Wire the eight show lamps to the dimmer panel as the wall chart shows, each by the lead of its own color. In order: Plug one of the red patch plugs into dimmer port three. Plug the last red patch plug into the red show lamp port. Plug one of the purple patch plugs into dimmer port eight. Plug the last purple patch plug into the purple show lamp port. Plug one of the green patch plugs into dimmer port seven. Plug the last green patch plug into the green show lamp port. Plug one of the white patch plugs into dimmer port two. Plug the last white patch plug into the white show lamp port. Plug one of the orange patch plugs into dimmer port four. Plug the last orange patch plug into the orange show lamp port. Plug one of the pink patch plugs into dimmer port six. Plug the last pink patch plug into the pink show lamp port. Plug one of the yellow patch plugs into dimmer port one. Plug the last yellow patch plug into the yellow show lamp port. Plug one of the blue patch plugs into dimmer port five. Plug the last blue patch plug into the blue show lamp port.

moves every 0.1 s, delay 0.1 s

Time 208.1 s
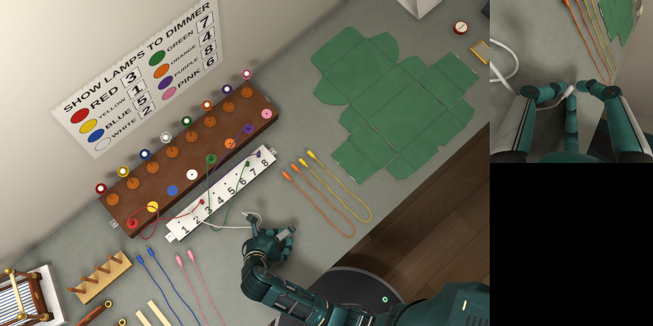C573 R526853307560565547579462451019t500483652i516509652m485509653e565817244

hold
Rt500498500
hold
Rt500497501
Rt500500501i498499500m502499500
Rt500503501i496498500m504498500
Ri496497500
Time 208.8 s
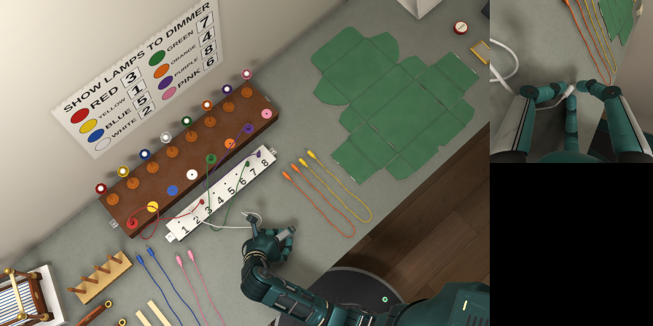C573 R526853307560564547579462451018t500483652i516509653m485509652e565817244

Rt500504501i495497500m504497500
Rt500499500i498499500m501499500
Rt500504498i495497497m506496497
Rt500508496i491495495m511494494
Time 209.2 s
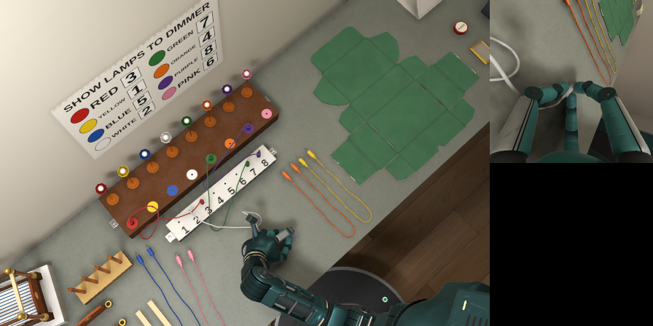C573 R526853307560565547579462451011t500486653i511506653m487507653e565817244

Rt500508497
Rt500505498i497499499m507496496
R500501500t500503499i502501501m505497497
hold
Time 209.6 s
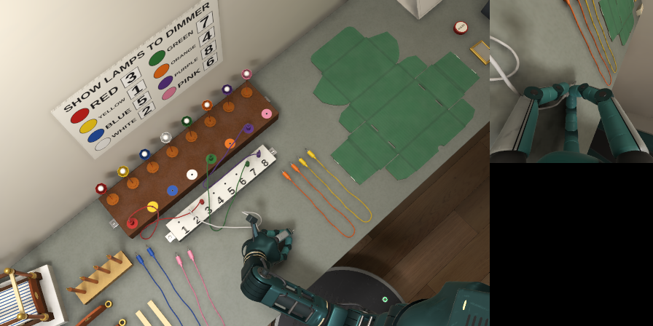C573 R526853307560565547578462451004t500487652i504502649m489507653e565817244

R501498500i502501501m506497498
R501494500t500504498m507496497
R500489500t500504499m506497498
R498484501499499499500
